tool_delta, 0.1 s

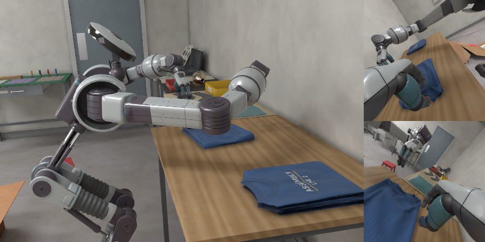R 267 453 1764, -6 98 19, -32 -20 93, 27, tips 21 34 153, 30 82 154, 6 82 155. L -17 452 1919, 3 100 -8, -45 8 89, 32, tips 21 -32 153, 30 -84 155, 6 -85 154. Base. Camera 608, -1 28 96, 100 5 0

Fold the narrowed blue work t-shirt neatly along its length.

R501458499495501500499t500500500i500500500m500500500 L500500500500500500499t500500500i500500500m500500500
